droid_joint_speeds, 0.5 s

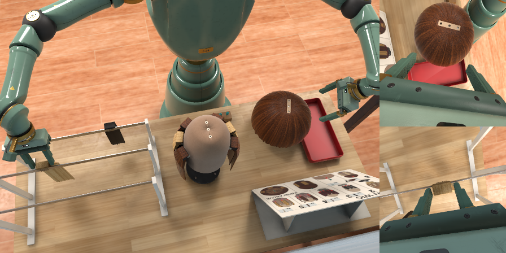R joints 90 73 -88 62 -108 79 -35, 521 -618 290, 34 0 -94, 0 -100 0, 48. L joints 71 58 -70 72 143 -110 -66, 479 364 235, -19 -46 -87, -93 38 0, 110. Torso joints 358. Base. Camera 920 -231 1205, -42 9 -90, 20 98 0

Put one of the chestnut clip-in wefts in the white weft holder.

[0.07, 0.24, 0.04, 0.94, -0.39, 0.15, 0.86, 0.56, 0.00, 0.00, 0.00, 0.00, 0.00, 0.00, 0.00, 0.00, 0.000, 0.000, 0.000, 0.000]
